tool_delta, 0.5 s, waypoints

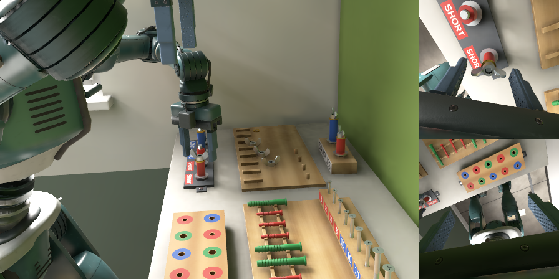R -50 104 650, 0 100 0, -18 0 -98, 110. L -53 409 987, 0 100 0, 83 0 -56, 64. Base. Camera 1333, -3 36 93, 100 7 0

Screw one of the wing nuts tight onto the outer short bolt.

R500500500 L500500500500499397500
